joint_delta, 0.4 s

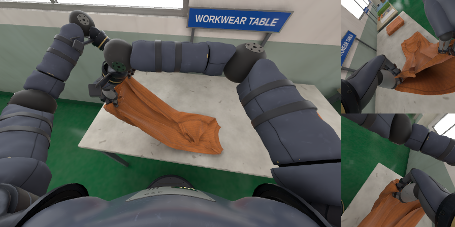R joints 95 -3 -86 90 83 -58 20, 408 230 321, 0 0 -100, 23 97 0, 3, tips 15 33 125, 22 50 125, 4 51 127, -13 48 121, -28 49 110. L joints 73 36 -48 71 99 -98 -59, 585 206 322, 0 0 -100, 5 100 0, 1, tips 14 -36 125, 20 -52 126, 3 -52 126, -12 -47 122, -28 -49 110. Torso joints 763. Base. Head 0 55. Camera 123 1 664, 57 0 -82, 0 -100 0

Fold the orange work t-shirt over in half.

R491568506586500496502497t502524492i499492496m501491495r500500500l500501500 L484489499559487533569499t502481493i499512496m501506497r500500500l500499500 B500500500 E499500
